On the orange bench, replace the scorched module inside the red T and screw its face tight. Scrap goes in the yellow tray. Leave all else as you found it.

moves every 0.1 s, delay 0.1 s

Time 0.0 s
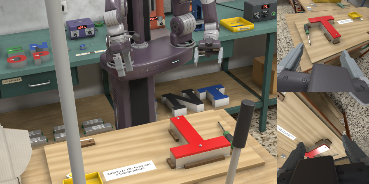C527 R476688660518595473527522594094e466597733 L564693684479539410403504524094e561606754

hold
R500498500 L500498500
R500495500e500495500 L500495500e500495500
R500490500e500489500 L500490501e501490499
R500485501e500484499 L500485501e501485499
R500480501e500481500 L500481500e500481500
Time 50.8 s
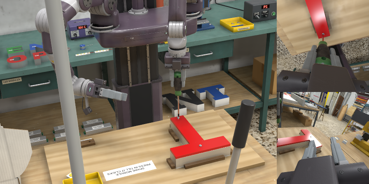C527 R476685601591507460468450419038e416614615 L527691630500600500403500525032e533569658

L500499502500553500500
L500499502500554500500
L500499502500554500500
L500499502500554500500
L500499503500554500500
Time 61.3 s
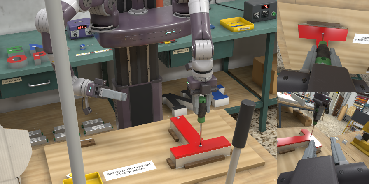C527 R476685601591507460468450419038e416614615 L545693581500600498405499468032e545592637

L502500502500444500500
L502500503499444500500
L502500503499445500500
L501500503500445500500
L501500502500445500500
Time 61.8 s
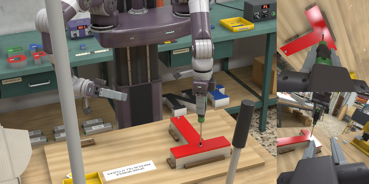C527 R476685601591507460468450419038e416614615 L545693581500600497478497402032e545592637

L501500502500445500500
L501500503500445501500
L501500503500445500500
L500500502500448500500
L500496502500467500500
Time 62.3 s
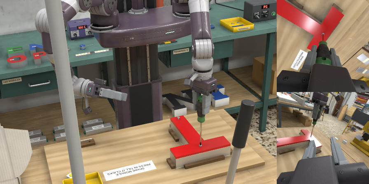C527 R476685601591507460468450419038e416614615 L545693582500600497572498431032e545591638

L501493502500492500500
L501493502500521499500
L501496502500542499500
L501498501500552499500
L502499500500553499500
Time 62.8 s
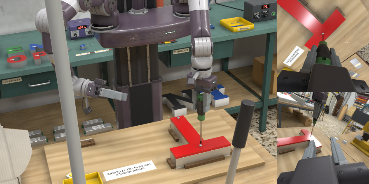C527 R476685601591507460468450419038e416614615 L545691582500600497570498429032e545590638

L502499500500553499500
L501499500500554499500
L500499501500554499500
L500499501500554499500
L501498501500553499500
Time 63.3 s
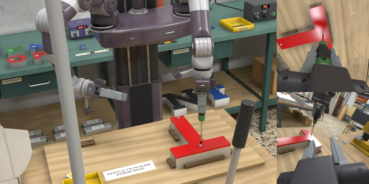C527 R476685601591507460468450419038e416614615 L545691581500600497478497402032e545590638

L501498500500553499500
L500499500500554499500
L500500501500554499500
L500499501500554499500
L500498501500554498500
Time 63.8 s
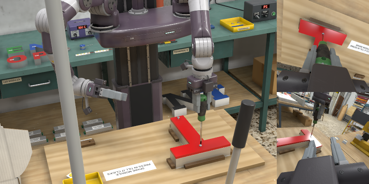C527 R476685601591507460468450419038e416614615 L545691581500600497403499475032e545591638

L499498501500554498500
L499499502500553499500
L500499502500553499500
L500499502500554499500
L500499502500554499500
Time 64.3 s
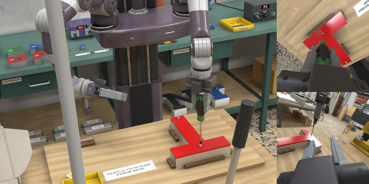C527 R476685601591507460468450419038e416614615 L544691581500600497420502560032e544591638

L500499502500554499500
L500499503500554499500
L500499503500554499500
L501498502500553499500
L501499502500550499500
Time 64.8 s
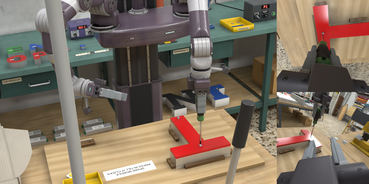C527 R476685601591507460468450419038e416614615 L544691581500600498508502600032e544591638

L501503502500532499500
L501507502
hold
L501501502500500500500
hold
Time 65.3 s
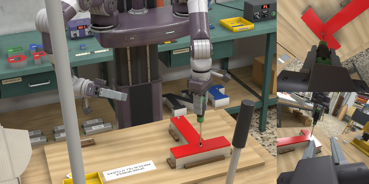C527 R476685601591507460468450419038e416614615 L544693581500600498553502585032e544592637

hold
L501501501500478500500
L501501501500455501500
L501501501499446501500
L501502501499446501500
